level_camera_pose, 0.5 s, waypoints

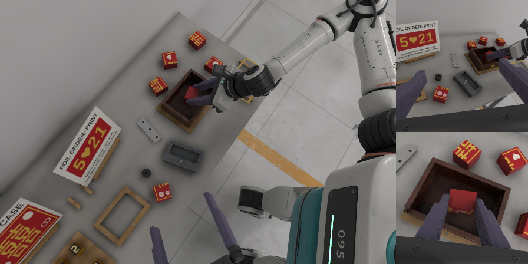R 59 804 379, -56 80 21, 36 0 93, 45. L 19 600 5, -29 47 84, 79 -38 49, 128. Camera 859, 8 95 30, 100 -9 0
R515701345444580521536500593045 L505650251471547584579462549128

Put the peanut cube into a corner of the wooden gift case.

R517687343467592521556501583043
